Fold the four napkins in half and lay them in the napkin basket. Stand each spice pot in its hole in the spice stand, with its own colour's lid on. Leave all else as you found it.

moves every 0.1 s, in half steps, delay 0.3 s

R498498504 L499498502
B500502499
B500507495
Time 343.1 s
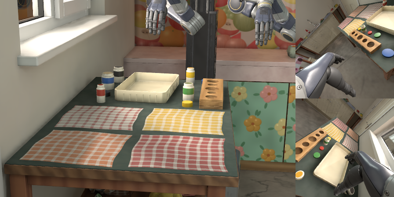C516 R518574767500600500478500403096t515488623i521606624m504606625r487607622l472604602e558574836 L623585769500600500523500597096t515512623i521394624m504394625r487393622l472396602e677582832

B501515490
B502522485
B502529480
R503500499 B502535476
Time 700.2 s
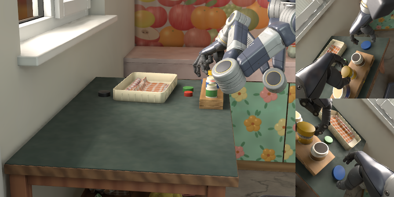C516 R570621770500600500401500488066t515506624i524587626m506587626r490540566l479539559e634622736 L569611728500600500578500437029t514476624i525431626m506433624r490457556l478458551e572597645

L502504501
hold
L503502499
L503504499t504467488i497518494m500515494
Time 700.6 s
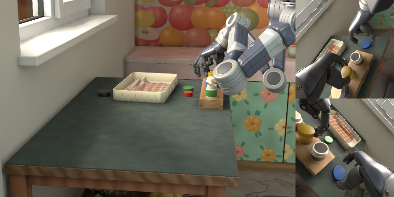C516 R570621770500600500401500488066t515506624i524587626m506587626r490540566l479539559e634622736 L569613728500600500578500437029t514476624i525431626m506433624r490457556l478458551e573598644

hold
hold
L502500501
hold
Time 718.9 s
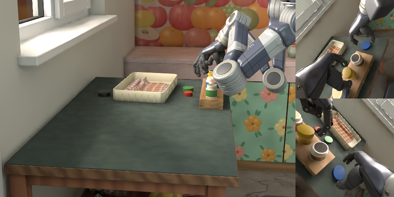C516 R570621770500600500401500488066t515506624i524587626m506587626r490540566l479539559e634622736 L570610728500600500577500437053t515487624i524419626m506419625r490460566l478461560e573598646

L489482503
L497492501
hold
hold
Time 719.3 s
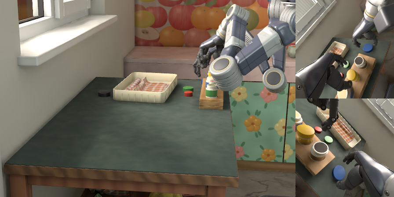C516 R570621770500600500401500488066t515506624i524587626m506587626r490540566l479539559e634622736 L568605729500600500577500437054t515488624i524419626m506419625r490460566l478461560e570595648

L489500503
L475500509500504500500
L462500512500508500500
R500502500 L455502513502508501500
L457504514502508501500e497492489
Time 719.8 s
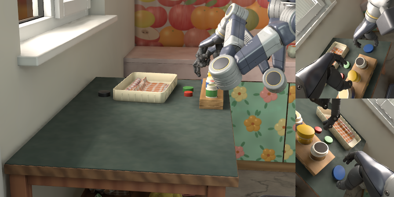C516 R570621770500600500401500488066t515506624i524587626m506587626r490540566l479539559e634622736 L566604729500600500577500437054t515488624i524419626m506419625r490460566l478461560e569595648

R503504499 L459506514500508500500
R503504499 L461512514500506500500
R502506501 L463520515
R502508501 L467532512
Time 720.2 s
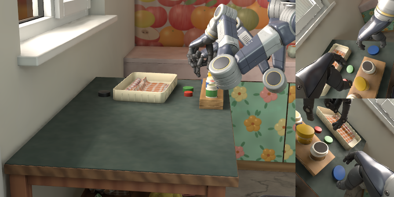C516 R570622770500600500401500488066t515506624i524587626m506587626r490540566l479539559e634622736 L557605732500600500573500432054t515488624i524419626m506419625r490460566l478461560e569593647

R502508501 L474540511
R503510499 L486544506
R501510498 L495544502
R501512498 L497546501e519520490
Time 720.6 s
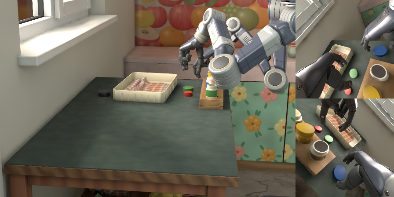C516 R570623770500600500401500489066t515506624i524587626m506587626r490540566l479539559e636622736 L548610735500600500571500430054t515488624i524419626m506419625r490460566l478461560e569594647

R502514501 L500548500e519518490
R502514501 L503542499
R503512499 L502534501
R503510499 L500526500
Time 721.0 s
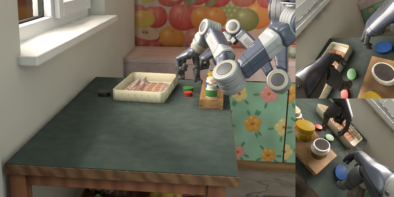C516 R570626769500600500401500488066t515506624i524587626m506587626r490540566l479539559e640623737 L546620736500600500571500430054t515488624i524419626m506419625r490460566l478461560e573599646

R502506501 L501516498
R502502501 L503508499
hold
hold
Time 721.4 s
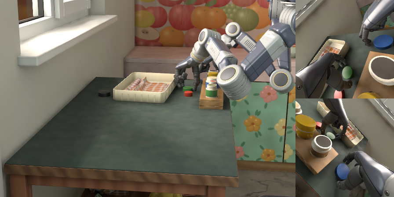C516 R570629769500600500401500488066t515506624i524587626m506587626r490540566l479539559e642622736 L546628736500600500572500430054t515488624i524419626m506419625r490460566l478461560e576602644

R501500498 Lm500499500
hold
hold
hold
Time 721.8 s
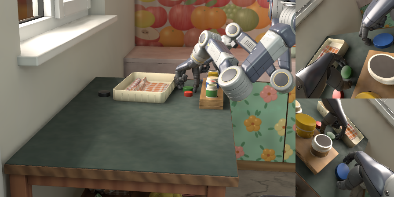C516 R570629770500600500401500488066t515506624i524587626m506587626r490540566l479539559e642622736 L546629736500600500572500430054t515488624i524419626m506419625r490460566l478461560e577603644

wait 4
Rt500505500i500496500m500495500 Lt500495500i500505499m500505500
hold
Ri500496500m500495500 Lt500495500i500505500
Rt500504500i500496500m500495500 Lt500496500i500505500m500505500
Rt500504500i500495500m500495500 Lt500496500m500505500
Rt500504500i500495500m500495500 Lt500496500i500505500m500505500
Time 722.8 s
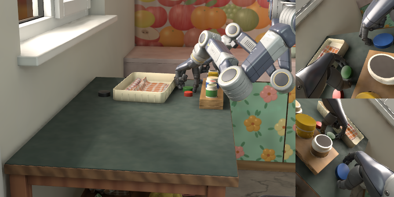C516 R570629769500600500401500488060t515509625i524584626m506584626r490540566l479539559e643622736 L546629736500600500572500430048t515485625i524423625m506422625r490460566l478461560e577603644

Rt500504500i500495500m500495500 Lt500496500i500505500m500505500
Rt500499500i500495500m500499500 Lt500501500i499500500m500505500
Ri500495500 Lm500505500
Rt500503499i500499499m500498499 Lt501494499i499503499m500500499
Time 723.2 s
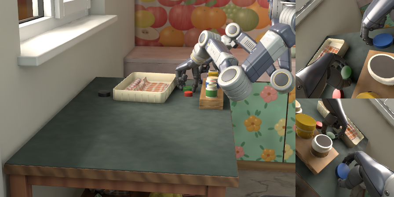C516 R570629769500600500401500488051t515513625i524579626m506579626r490540566l479539559e643622736 L546629736500600500572500430040t515482625i524427625m506427625r490460566l478461560e577603644

Rt501510499i500499499m500496499r500500498l500500499 Lt501488498i500505499m500501499r500500497l501499498
Rt501515498i500497499m500494498r500500497l501500497 Lt501490498m500500499
Rt501512499i499495500 Lm500503500r500500497l501499497
Rt501511499i499494500m500493499r500500497 Lt500492499i499505499m500503499r500500497l501500497
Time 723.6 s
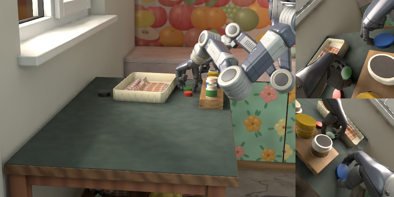C516 R570629769500600500401500488050t515511624i524576626m506577626r490540566l479539559e643622736 L546629736500600500572500430039t515483625i523428625m506430626r490460566l478461560e577603644

Rr500500497l501501498 Lm500504499r500500497
Rl500500498 Lr500500497l500500498
Rt500512499r500500497l500500498 Lt501491499r500500497l500500498
Rl500500498 Ll500500498
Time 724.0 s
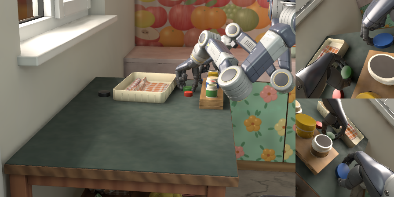C516 R570629769500600500401500488047t515514624i524576625m506577625r490540563l479539556e643622736 L546629736500600500572500430037t515481624i524428625m506429625r490460563l479460557e577603644

Rr500501497l500501498 Lr500499497l500499498
Lt501490499i500506500l500499498
hold
Rr500501498l500501498 L502490501t501483497i499510499m500507498r500498499l500499499
L502474501t502474493i498514496m500512496
L503458499t503471491i498516495m500513495
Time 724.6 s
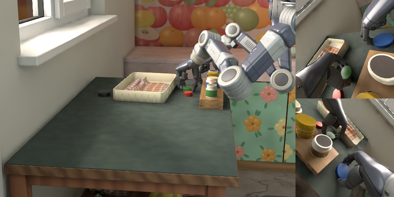C516 R570629769500600500401500488047t515514624i524576626m506576626r490540558l479540553e643622736 L546629736500600500572500430037t515481624i524428625m506429625r490460558l478460553e577603644

Rr499502499 L503446499500502500500t503469491i498518495m499515495r499499499
L503442495500500500500l500500499e473470504
L506442485500494500500t504468490e478470500
L509444471500490500500
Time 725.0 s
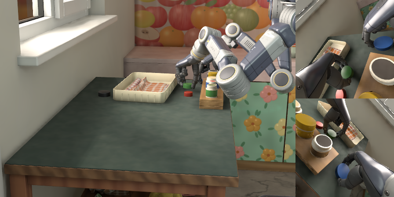C516 R570629769500600500401500488047t515514624i524576626m506576626r490541556l478541551e643622736 L546624736500600500572500430035t514479624i524429625m507430625r490458557l478459552e575601645

L509450457500488500500
L510460451498486499500
L511472449498482499500
L512482447500480500500
